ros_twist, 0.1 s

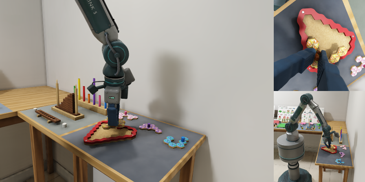R 471 -202 65, 19 11 -98, 89 39 22, 11. Camera -40 -505 307, 90 39 -21, 40 -91 5

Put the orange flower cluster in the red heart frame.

twist: {linear: {x: 0.023, y: 0.050, z: -0.044}, angular: {x: 0.03, y: 0.00, z: -0.31}}
gripper: {position: 0.000}
